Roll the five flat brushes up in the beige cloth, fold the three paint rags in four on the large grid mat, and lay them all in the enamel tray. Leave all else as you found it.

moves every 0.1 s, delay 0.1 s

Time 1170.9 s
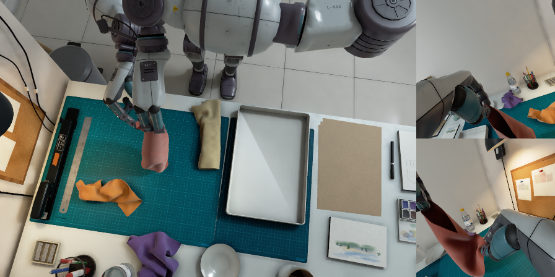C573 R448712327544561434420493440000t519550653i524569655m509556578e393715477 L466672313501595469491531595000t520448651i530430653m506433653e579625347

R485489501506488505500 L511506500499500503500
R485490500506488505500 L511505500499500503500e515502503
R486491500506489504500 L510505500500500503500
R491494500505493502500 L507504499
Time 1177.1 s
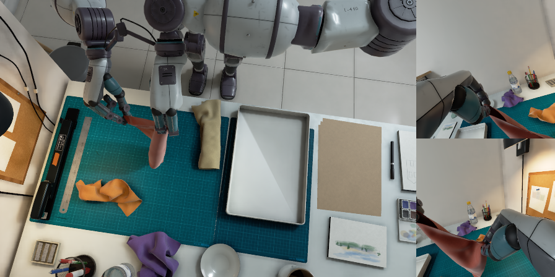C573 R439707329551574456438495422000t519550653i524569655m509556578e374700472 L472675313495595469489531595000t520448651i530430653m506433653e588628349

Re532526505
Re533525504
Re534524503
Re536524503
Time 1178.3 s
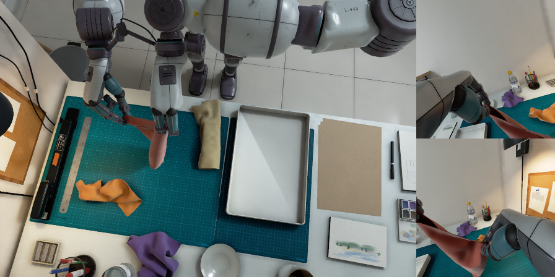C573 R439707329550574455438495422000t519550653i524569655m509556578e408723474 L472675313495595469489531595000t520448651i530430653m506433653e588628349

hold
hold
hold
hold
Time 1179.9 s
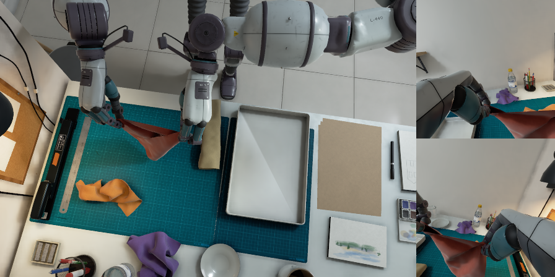C573 R438695322526592471466481408000t519550653i524569655m509556578e389709453 L483692312471591469483528595000t520448651i530430653m506433653e608641359

R501486493502492512500 L511516499500501509500e521513515
R505490494501493511500 L507520500500502509500e518514513
R509493494499493511500 L501521499500503509500
R510494495498493511500 L498520498499503509500
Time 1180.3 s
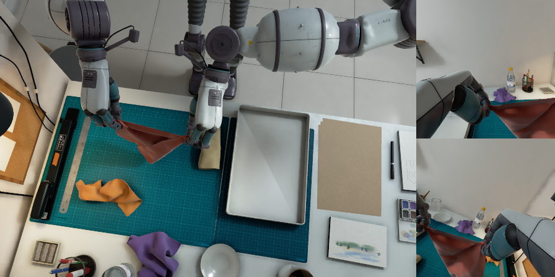C573 R439691320512596475480478405000t519550653i524569655m509556578e385703444 L486699312460586469481525595000t520448651i530430653m506433653e617646364

R510494496498494511500 L497520498499504509500
R510495496498494510500 L498521499499504508500
R511495496498494510500 L498520499500504509500e508513511
R510495495498494511500 L497521499500504509500e507513511
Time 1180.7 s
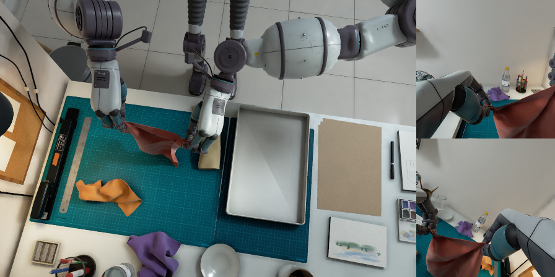C573 R443689318500596473493473404000t519550653i524569655m509556578e384700439 L484707311449581471484524596000t520448651i530430653m506433653e621653369

R511495495498493511500 L497521499500504509500e506515512
R510495495498493510500 L497522499499504509500e506518512
R511496496498494510500 L498521499499504509500e505518512
R510495496498494510500 L498521499500503509500e504519512
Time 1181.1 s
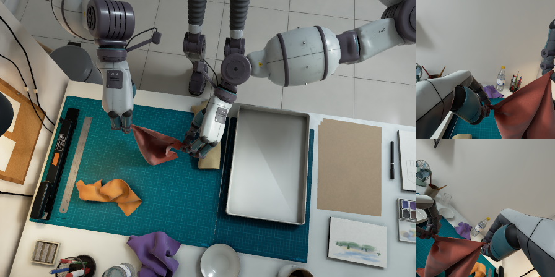C573 R447687316488594469506470405000t519550653i524569655m509556578e383697434 L482716311438574474486522596000t520448651i530430653m506433653e623659373

R511494496498494511500 L497520498500503509500e503519513
R510495496498494511500 L497522498499504509500e501520514
R510496496498494510500 L497520499499504508500
R506497497499496506500 L499513500500502505500
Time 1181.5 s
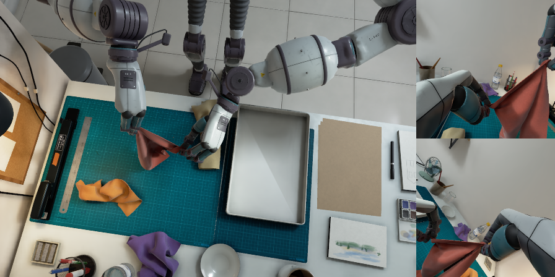C573 R451684314476590465519469407000t519550653i524569655m509556578e384694429 L481724310428565477489521597000t520448651i530430653m506433653e624667378

hold
hold
hold
hold
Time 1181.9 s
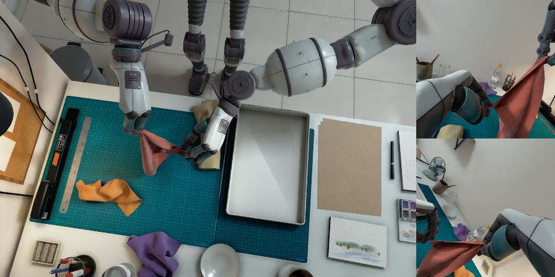C573 R452684313473589464522469407000t519550653i524569655m509556578e384693427 L480726310426563478489520597000t520448651i530430653m506433653e624670380

hold
hold
hold
hold
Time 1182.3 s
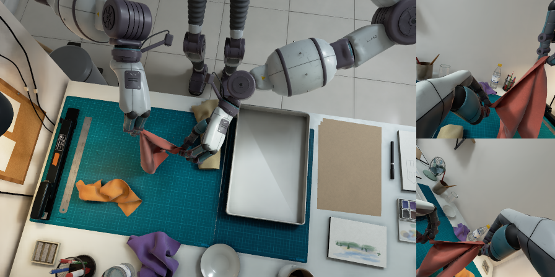C573 R452684313473589464522469407000t519550653i524569655m509556578e384693427 L480726310426563478489520597000t520448651i530430653m506433653e624670381

hold
hold
hold
hold
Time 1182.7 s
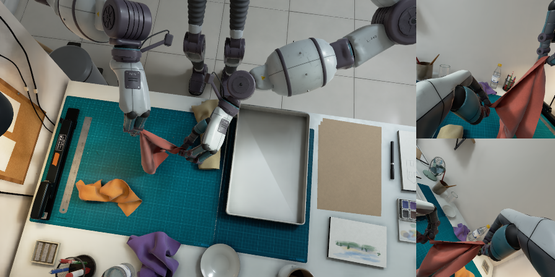C573 R452684313474589464522469407000t519550653i524569655m509556578e384693427 L480726310426563478489520597000t520448651i530430653m506433653e624670381

hold
hold
hold
hold
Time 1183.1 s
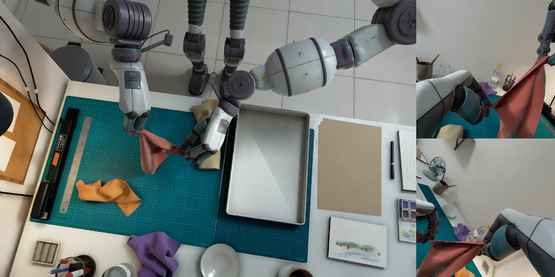C573 R452684313474589464522469407000t519550653i524569655m509556578e384693427 L480726310426563478489520597000t520448651i530430653m506433653e624670380

hold
hold
hold
hold
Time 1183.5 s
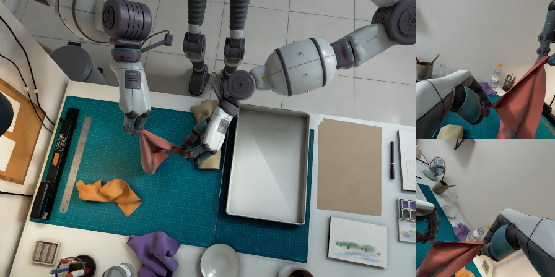C573 R452684313474589464522469407000t519550653i524569655m509556578e384693427 L480726310426563478489520597000t520448651i530430653m506433653e624670380

hold
hold
hold
hold
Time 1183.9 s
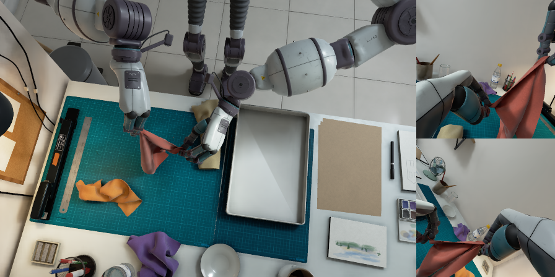C573 R452684313474589464522469407000t519550653i524569655m509556578e384693427 L480726310426563478489520597000t520448651i530430653m506433653e624670380

hold
hold
hold
hold
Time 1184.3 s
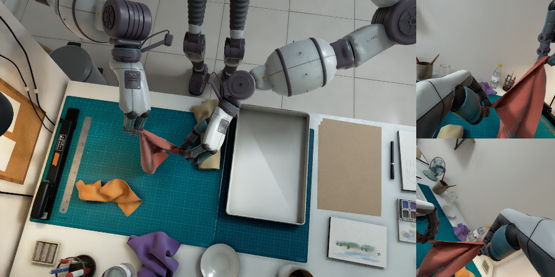C573 R452684313474589464522469407000t519550653i524569655m509556578e384693427 L480726310426563478489520597000t520448651i530430653m506433653e624670380

hold
hold
hold
hold
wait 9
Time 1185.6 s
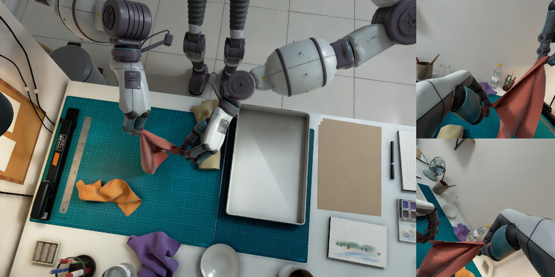C573 R452684313474589464522469407000t519550653i524569655m509556578e384693427 L480726310426563478489520597000t520448651i530430653m506433653e624670381

hold
hold
hold
hold
hold
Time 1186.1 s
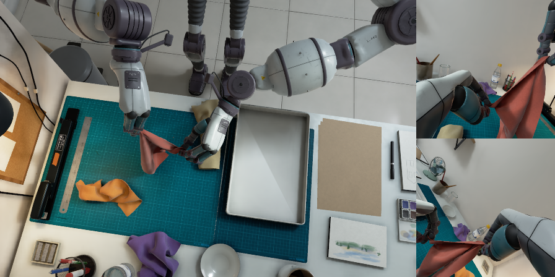C573 R452684313474589464522469407000t519550653i524569655m509556578e384693427 L480726310426563478489520597000t520448651i530430653m506433653e624670380

hold
hold
hold
hold
hold
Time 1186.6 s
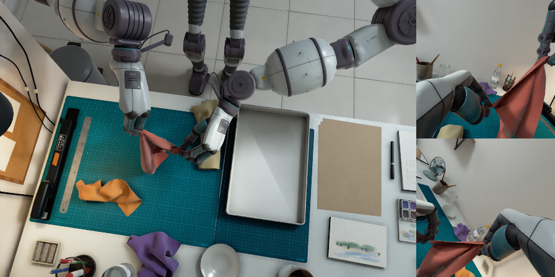C573 R452684313474589464522469407000t519550653i524569655m509556578e384693427 L480726310426563478489520597000t520448651i530430653m506433653e624670380

hold
L495505502501501503500
L491510504502501506500
L489514506502501507500
L488512506502501507500
L488512506502501507500e492517506
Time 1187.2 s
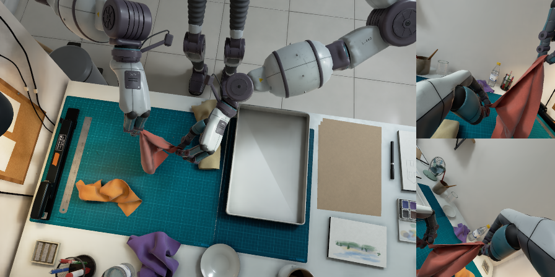C573 R452684313474589464522469407000t519550653i524569655m509556578e384693427 L477729312422559481489518598000t520448651i530430654m506433653e623675383

L489512505502501506500e492515506
L493508504502500504500t502498499i500503499m500499500
Lt501504501i500500501m500496501
L500501501t501511502i500494501m500491501
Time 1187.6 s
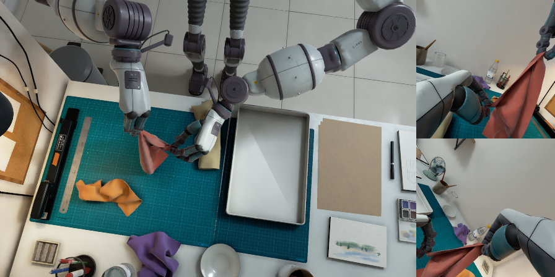C573 R451684313474589464522469407000t519550653i524568655m509556578e384693427 L473732314417553483489514598000t521448651i530430654m506433653e620680385

Lt500514502i500492501m500491501
Lt500510502
Li500497500
Lt500501500
